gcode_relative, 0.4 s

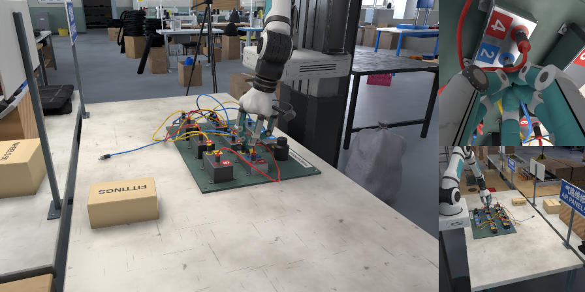R 371 429 87, 19 -11 -98, 84 -51 22, 4, tips 0 -11 147, 12 -4 148, 5 8 146, -7 7 146, -12 -5 148. Base. Camera 738 1217 437, -31 -87 -39, -94 34 0

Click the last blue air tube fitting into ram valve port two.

G91 G1 X-3.2 Y2.9 Z-0.1 A2.1 B3.2 C0.1 S0.0
M100 (thumb) 0.0 0.8 -0.9
